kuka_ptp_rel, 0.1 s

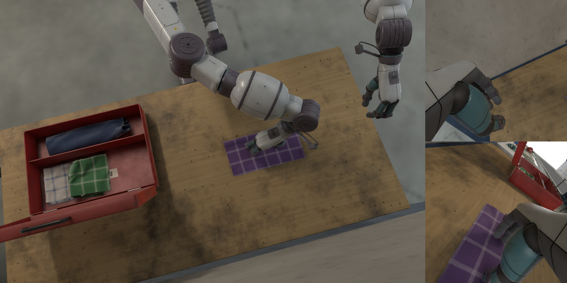R joints 128 -7 -102 44 77 -114 140, 892 69 825, -1 -2 -100, -6 -100 2, 70, tips 21 13 153, 30 103 155, 6 103 155. L joints 133 63 -88 86 80 -55 29, 907 424 993, 14 -14 -98, -99 1 -14, 22, tips 22 -37 153, 30 -80 154, 6 -79 154. Torso joints 280. Base. Camera 1165 -187 2020, -29 6 -96, 30 95 -4

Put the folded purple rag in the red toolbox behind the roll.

R: PTP_REL {A1 -0.03, A2 0.30, A3 0.07, A4 0.64, A5 -0.14, A6 0.29, A7 0.59}
R: GRIP(69.9)
L: GRIP(22.1)
